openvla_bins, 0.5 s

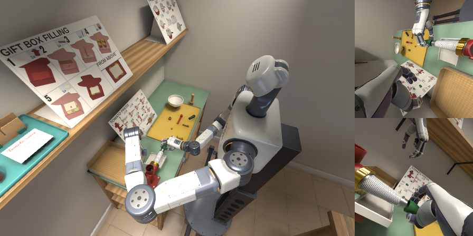R -89 199 1128, -62 37 69, -68 -70 -24, 28, tips 15 24 124, 24 66 125, 7 66 125, -10 43 56, -22 41 51. L -254 129 972, -60 39 70, -60 36 -72, 44, tips 15 -17 124, 23 -76 126, 6 -77 125, -10 -40 66, -21 -39 59. Base. Camera 1891, 6 -70 -72

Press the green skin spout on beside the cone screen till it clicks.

125 134 122 128 128 128 34 128 128 128 128 128 128 128 128 128 128 128 128 128 128 128 128 128 128 128 128 128 118 128 128 128 128 128 128 128 128 128 128 128 128 128 128 128 128 128 128
